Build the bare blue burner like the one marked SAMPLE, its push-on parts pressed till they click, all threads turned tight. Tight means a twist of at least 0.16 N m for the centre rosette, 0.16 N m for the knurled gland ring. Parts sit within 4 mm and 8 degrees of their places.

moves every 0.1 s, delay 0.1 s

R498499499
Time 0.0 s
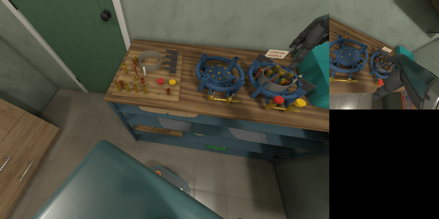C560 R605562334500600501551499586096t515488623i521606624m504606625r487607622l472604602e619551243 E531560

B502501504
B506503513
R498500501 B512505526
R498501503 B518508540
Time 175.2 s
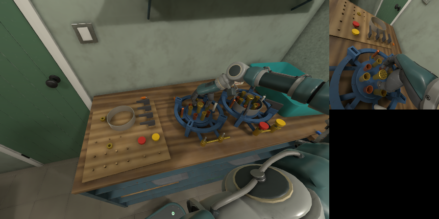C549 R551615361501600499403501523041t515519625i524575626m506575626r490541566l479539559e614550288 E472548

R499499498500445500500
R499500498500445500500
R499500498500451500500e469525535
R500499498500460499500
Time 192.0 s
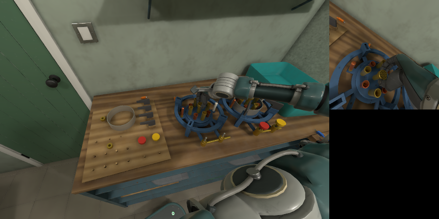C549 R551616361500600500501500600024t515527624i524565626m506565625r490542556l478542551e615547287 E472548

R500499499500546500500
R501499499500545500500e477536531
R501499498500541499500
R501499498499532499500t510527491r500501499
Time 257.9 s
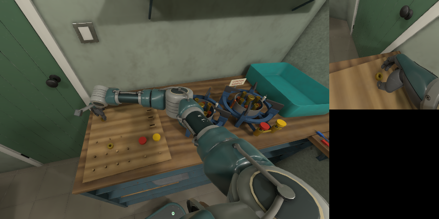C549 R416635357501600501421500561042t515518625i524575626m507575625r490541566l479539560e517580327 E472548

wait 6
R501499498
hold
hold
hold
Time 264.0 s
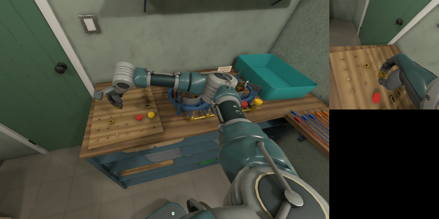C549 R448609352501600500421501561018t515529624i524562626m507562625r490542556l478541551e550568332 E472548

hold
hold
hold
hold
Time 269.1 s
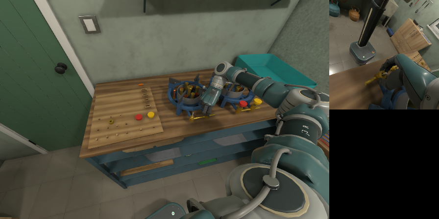C549 R563628358502600499434500425018t515529624i524562626m506562625r490542556l478541551e602565305 E472548

R500500499500548500500
R500500499501554500500m500490495
R500500498501556500500i497487495
R501500498500555500500t503523492e518473465
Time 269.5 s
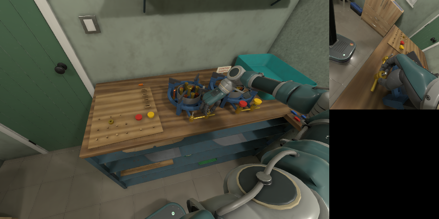C549 R562628358501600498401501484018t515529624i525562626m506562625r490542556l478541551e611557294 E472548

R501500499500552500500
R500500499501545500500
R501500498501537500500
R501500498501530500500
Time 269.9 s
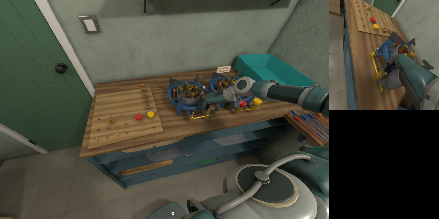C549 R563628359500600498417501556018t515529624i524562626m507563624r490542556l478541551e617546282 E472548

R500500499500526500500
R500500498500523500500
R500500498500523500500e500496498
R499500498500524500500e503509496
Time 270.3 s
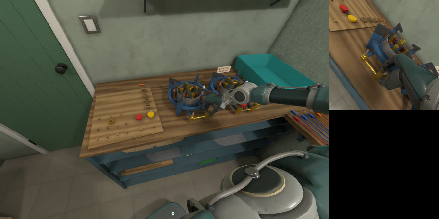C549 R563628359499600499446501584018t515530624i524563626m507563624r490542556l478541551e616539280 E472548

R500500498500526499500
R500500498500532499500e502517502
R500500498500540500500
R500500499501547500500
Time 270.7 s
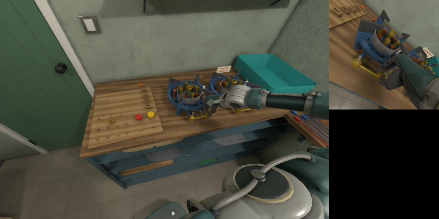C549 R563628359499600499484501599018t515530624i524563626m507563624r490542556l478541551e617543279 E472548

R500500499500553499500
R500500499500556500500
R500500499500557500500
R500500498500551499500
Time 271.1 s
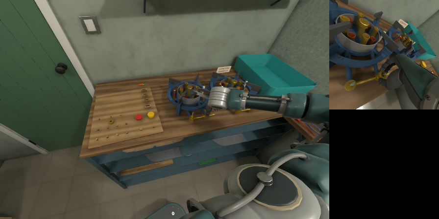C549 R563628359499600501557500582018t515529624i524562626m507563624r490542556l478541551e613554290 E472548

R499500498499542499500
R499500498499528500500
R500500498499512500500
hold
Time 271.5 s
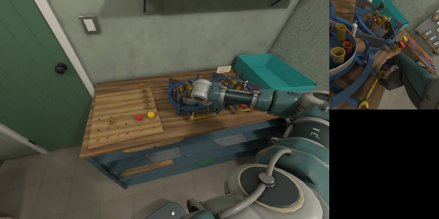C549 R563628358500600502594499534018t515529624i524562626m507563624r490542556l478541551e605563302 E472548

hold
R500499499t502512497i499493498m499495498
R499499500500497500500t499500500i500499500m500499500
R499499500500491500500t500499500i500501500m500501500
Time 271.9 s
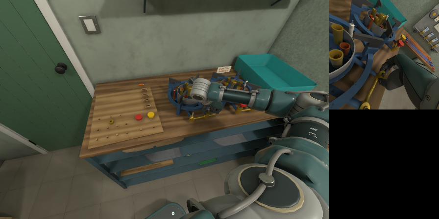C549 R563628358500600501595500532019t515529624i524562626m506563624r490542556l478541551e605564302 E472548

R499499499500483500500t500499500i500502500m501502500
R499499499500470500500t500499500i500502500m500502500
R500499499500458499500t500498500i500503500m500503500
R500499498500450499500t500494500i500508500m500507500r500500503l500500502
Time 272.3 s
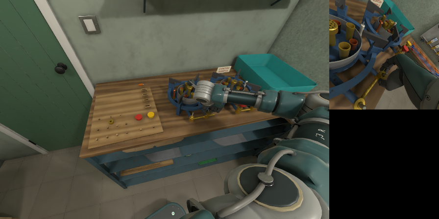C549 R563628359500600501583500556024t515526625i524564626m507565625r490542556l478541551e608560298 E472548

R500499498500445500500t500494499m500506500r500499504l500499503e521472461
R499499498500444500500t500497500i500504500r500497504l501498506
R499499498500447501500r500498505
R500500498500455501500t500501500r500500504l500500503e505477481
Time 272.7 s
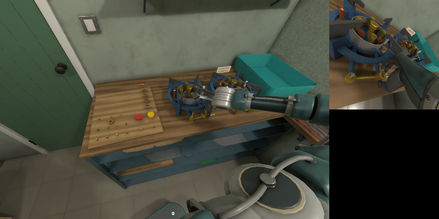C549 R563628359501600500519500598036t515521624i524572626m507571625r490541560l478540554e616549283 E472548

R500498500501463501500r500500504l500500502
R500498500501469500500l500500502
R500498500500473501500r500500502
R500499500500476500500
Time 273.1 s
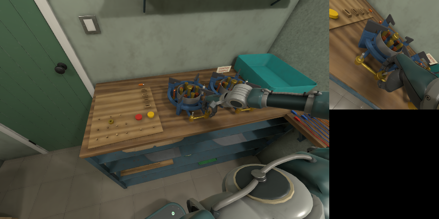C549 R563628359501600500460501592035t515522624i524571626m507572625r490540565l478540558e617542279 E472548

R500500500501476500500r500500501
R499500499501474500500e502517502
R498499499500473500500m500500501l500499501
R497499498500469500500
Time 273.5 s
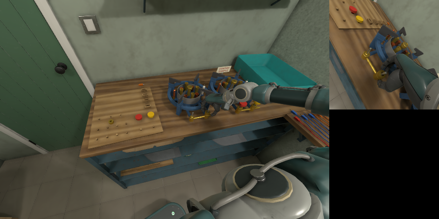C549 R564628359501600500430501571035t515522624i524571626m507572625r490540566l479540559e617544279 E472548

R498500498500462500500
R498499499500455501500
R498499499500449500500
R499500499500444500500
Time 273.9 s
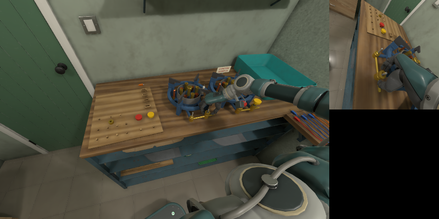C549 R563628359500600500403501523035t515522624i524571626m507572626r490540566l478539560e615551286 E472548

R499500499500443500500
R499500499500443499500
R500499498500443499500e470517537
R500499498500447499500
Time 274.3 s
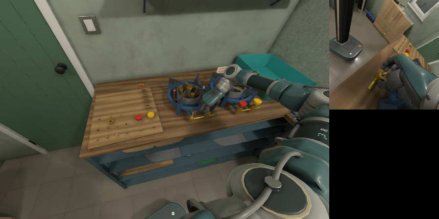C549 R562628358500600500418500443035t515522624i524571626m507572626r490540566l478539560e605561301 E472548

R500499499500455499500
R501500498500467498500
R501500499500483499500
R500500499500495499500
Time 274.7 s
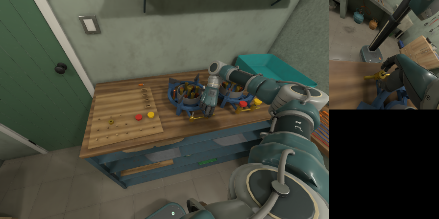C549 R563628358500600500471500404035t515522624i524571626m507572626r490540566l478539560e597565310 E472548

hold
hold
R499499498500501500500t500504500i500495500m500495500
R499499498500502500500t500505500i500493500m500494500
